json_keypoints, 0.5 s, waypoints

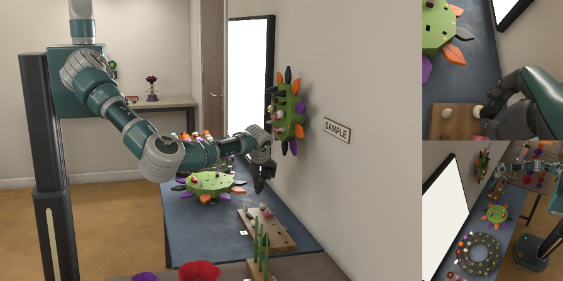R 577 -148 112, 0 -1 -100, 50 86 -1, 15, tips 15 33 125, 24 62 126, 6 63 125, -10 40 59, -21 39 54. Base. Camera 198 -1295 626, 18 94 -28, 98 -19 -1
{"arm": {"points": [578.0, -147.3, 231.7, 568.7, -163.3, 111.9, 586.1, -133.5, 111.6], "thumb": [14.7, 32.8, 124.7], "index": [24.3, 61.8, 125.8], "middle": [6.0, 62.7, 125.0], "ring": [-9.7, 40.2, 59.5], "little": [-21.1, 39.4, 53.8]}, "base": [0.0, 0.0, 0.000]}

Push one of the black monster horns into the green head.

{"arm": {"points": [544.5, -8.6, 241.7, 538.6, -17.9, 121.8, 548.7, -0.7, 121.7], "thumb": [15.8, 44.0, 121.7], "index": [23.1, 55.5, 124.2], "middle": [5.9, 58.9, 123.9], "ring": [-9.7, 41.2, 57.1], "little": [-21.1, 40.5, 51.4]}, "base": [0.0, 0.4, 0.000]}
